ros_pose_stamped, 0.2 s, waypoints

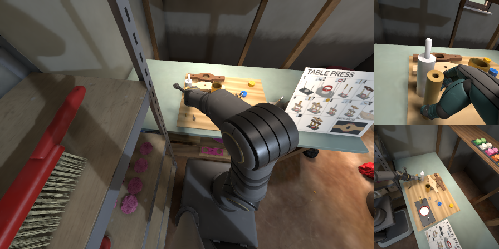R 495 220 887, 33 45 -83, 81 -59 0, 42, tips 13 12 105, 17 66 105, 3 67 106. Base. Camera 7 168 1393, 51 6 -86, 12 -99 0
pose: {position: {x: 0.4951, y: 0.2197, z: 0.8865}, orientation: {x: -0.851, y: -0.435, z: -0.261, w: 0.134}}
gripper: {position: 0.0420}
thumb: {thumb_x: 0.0130, thumb_y: 0.0120, thumb_z: 0.1046}
index: {index_x: 0.0174, index_y: 0.0664, index_z: 0.1053}
middle: {middle_x: 0.0029, middle_y: 0.0668, middle_z: 0.1055}
base: {forward: 0.0000, left: 0.0000, turn_left: 0.000}

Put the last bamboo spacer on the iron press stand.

pose: {position: {x: 0.4975, y: 0.2205, z: 0.8838}, orientation: {x: -0.851, y: -0.435, z: -0.262, w: 0.134}}
gripper: {position: 0.0418}
thumb: {thumb_x: 0.0131, thumb_y: 0.0119, thumb_z: 0.1046}
index: {index_x: 0.0174, index_y: 0.0666, index_z: 0.1054}
middle: {middle_x: 0.0030, middle_y: 0.0669, middle_z: 0.1055}
base: {forward: -0.0001, left: 0.0001, turn_left: 0.000}
